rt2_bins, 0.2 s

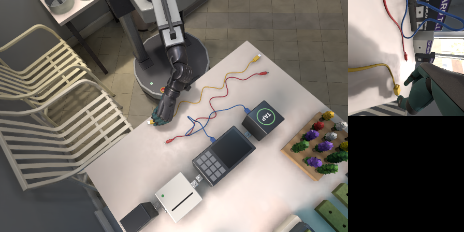R 611 -329 32, -27 -71 -65, 94 -35 0, 13, tips 15 26 122, 15 70 123, 6 36 86, -9 31 78, -18 32 70. Base. Camera 953 -325 906, -34 8 -94, 49 87 -10

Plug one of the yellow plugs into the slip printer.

0 127 126 117 128 128 128 253 128 131 127 128 125 128 128 128 127 128 128 127 128 128 128 128 128 128
